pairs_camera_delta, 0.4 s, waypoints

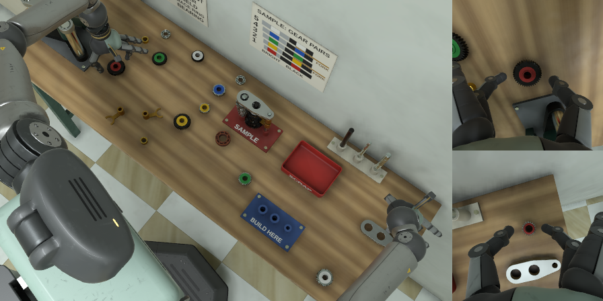R 505 173 1426, 35 0 94, 66 71 -25, 47, tips 0 -33 145, 23 103 129, 0 32 146, -23 103 129. L -355 -280 1594, 5 42 91, -87 47 -17, 73, tips 0 47 145, 23 -103 129, 0 -44 147, -23 -103 129. Base. Camera 1448, 0 -34 -94

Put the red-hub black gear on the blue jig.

R: position x=+0 y=+1 z=+3 rotation rx=+0.1 ry=+0.2 rz=+0.6 grip=+1 thumb thumb_x=+0 thumb_y=+0 thumb_z=+1 index index_x=+0 index_y=+0 index_z=+0 middle middle_x=+0 middle_y=+0 middle_z=+0 ring ring_x=+0 ring_y=+0 ring_z=+0 | L: position x=+0 y=+1 z=+0 grip=+1 thumb thumb_x=+0 thumb_y=+0 thumb_z=+0 index index_x=+0 index_y=+0 index_z=-1 middle middle_x=+0 middle_y=+0 middle_z=+0 ring ring_x=+0 ring_y=+0 ring_z=-1 | base forward=+0 left=+0 turn_left=+0.0
